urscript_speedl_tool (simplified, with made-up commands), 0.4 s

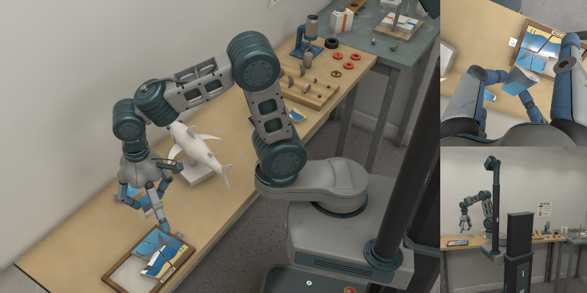R -186 922 819, 4 100 3, -87 5 -49, 35, tips 0 -26 157, 109 0 150, 0 28 157, -98 0 155. Base. Camera 1058, 0 67 74, 100 1 0

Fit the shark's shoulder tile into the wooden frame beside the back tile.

speedl(in_tool([0.130, 0.167, 0.119, 0.34, -0.14, -0.47]), a=5)
rq_move(223)
set_thumb([0.000, 0.000, 0.000])
set_index([0.000, 0.000, 0.000])
set_middle([0.000, 0.000, 0.000])
set_ring([0.000, 0.000, 0.000])
set_base([0.000, 0.000, 0.000])
